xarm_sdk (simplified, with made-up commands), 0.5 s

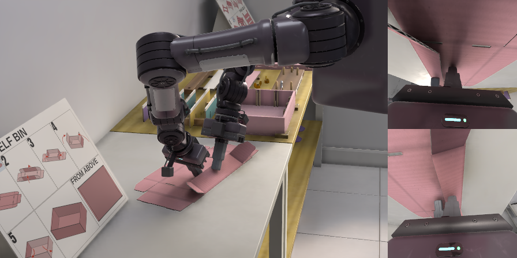R 438 -26 32, 0 47 -88, -100 1 1, 0. L 480 7 17, 2 -59 -81, 100 0 3, 0. Base. Camera -357 1352 750, 50 -79 -36, -85 -52 -4
right.set_servo_cartesian([438.1, -25.5, 32.0, 179.5, 28.2, -90.6])
right.set_gripper_position(0)
left.set_servo_cartesian([480.3, 6.5, 17.1, 177.9, 36.0, 88.6])
left.set_gripper_position(0)
base.move(0.0, 0.0, 0.0)

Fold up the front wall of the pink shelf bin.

right.set_servo_cartesian([401.1, -25.2, 66.7, 182.2, 24.5, -89.4])
right.set_gripper_position(9)
left.set_servo_cartesian([473.7, 8.6, 6.5, 179.8, 35.0, 89.6])
left.set_gripper_position(9)
base.move(0.2, 0.2, 0.0)
